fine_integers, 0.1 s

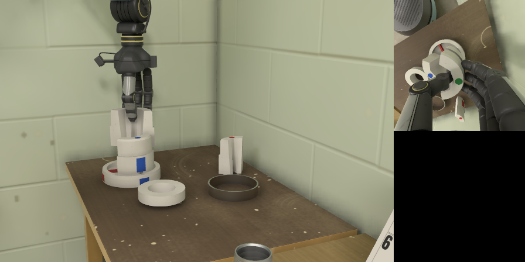R 746 31 954, -1 -1 -100, 82 57 -2, 18, tips 0 -22 176, 30 12 178, 0 19 178, -30 12 178. Camera -85 -903 1206, 74 63 -24, 65 -76 0
74574,3110,95367,-14609,-27746,219,1825,0,-2244,17581,3034,1168,17780,0,1911,17792,-3034,1170,17782

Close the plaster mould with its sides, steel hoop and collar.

74331,2978,92939,-14632,-27759,220,377,0,235,16488,3034,-57,17253,0,536,17314,-3034,-44,17261
